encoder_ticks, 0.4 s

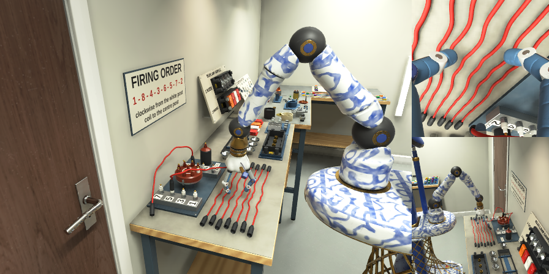R joints -15 35 -11 117 0 26 7, 476 18 59, 5 -10 -99, 100 -1 6, 106, tips 0 -39 147, 34 20 147, -91 53 133. Torso joints 579. Base. Camera 271 894 623, 32 -87 -37, -94 -34 -3
1873,2444,1923,3384,2051,2342,2131,106,0,-39,147,34,20,147,-91,53,133,579,0,0,2048

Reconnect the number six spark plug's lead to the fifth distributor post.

1839,2429,1914,3492,2047,2251,2155,107,0,-39,147,33,19,147,-92,53,132,579,0,0,2048
